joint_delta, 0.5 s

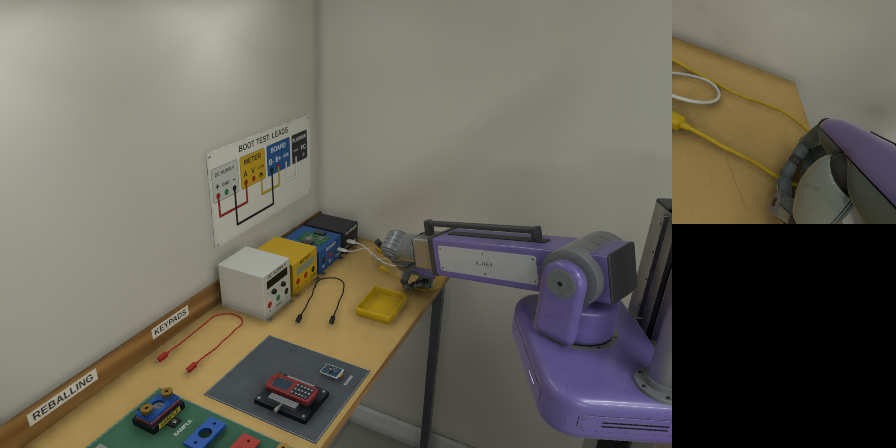R joints 46 74 44 -40 -74 111, 339 -466 -5, 9 -13 -99, -79 -61 0, 0, tips 18 41 103, 20 53 103, 6 36 86, -8 31 78, -18 32 71. Torso joints 689. Base. Camera 442 953 845, 8 -91 -41, -100 -9 0

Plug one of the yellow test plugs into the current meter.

R492495483508474527501t500507496i502492494m500497492r500498494l502498492 B500500500
